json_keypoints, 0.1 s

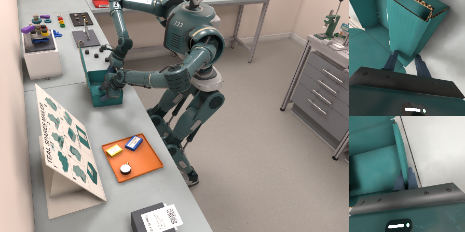R 443 -108 41, 50 -2 -87, -4 -100 0, 8. L 505 99 72, 45 -52 -72, 4 82 -57, 46. Base. Camera 641 1271 915, -32 -70 -64, -93 35 8
{"right": {"points": [383.0, -105.1, 144.6, 443.4, -93.7, 40.6, 442.2, -121.9, 40.6]}, "left": {"points": [450.5, 161.7, 159.2, 506.0, 125.9, 53.7, 503.4, 72.1, 91.1]}, "base": [0.0, 0.0, 0.000]}

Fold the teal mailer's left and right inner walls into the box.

{"right": {"points": [383.4, -104.3, 143.7, 443.6, -94.2, 39.6, 442.7, -118.3, 39.6]}, "left": {"points": [446.0, 146.8, 155.0, 505.5, 123.7, 48.8, 502.9, 69.0, 77.1]}}
